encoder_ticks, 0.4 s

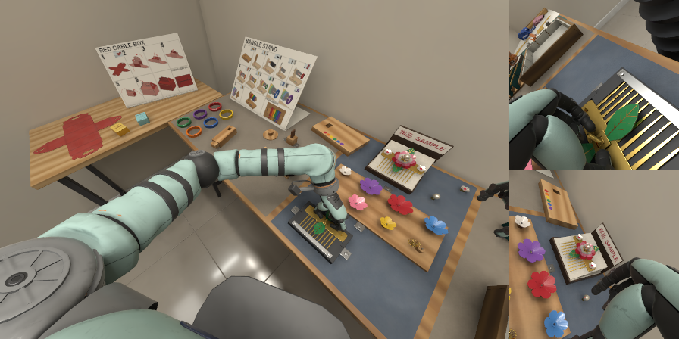R joints 66 113 -54 138 -122 63 -139, 421 -331 994, 0 0 -100, 100 0 0, 39, tips 13 3 105, 13 74 106, 5 36 62. L joints 72 21 -64 86 118 -83 -23, 395 -84 819, -7 5 -100, 47 88 1, 15, tips 14 -20 91, 14 -57 92, 5 -37 58. Torso joints 202. Base. Camera 163 26 1315, 57 24 -79, 32 -94 -6
2803,3332,1438,3615,656,2768,467,39,13,3,105,13,74,106,5,36,62,2868,2290,1324,3024,3386,1100,1783,15,14,-20,91,14,-57,92,5,-37,58,202,0,0,2048

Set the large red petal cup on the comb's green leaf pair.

2800,3318,1437,3607,650,2768,462,42,13,2,105,13,77,106,5,37,63,2876,2293,1326,3028,3394,1096,1790,15,14,-20,90,14,-58,92,5,-37,62,201,0,0,2048
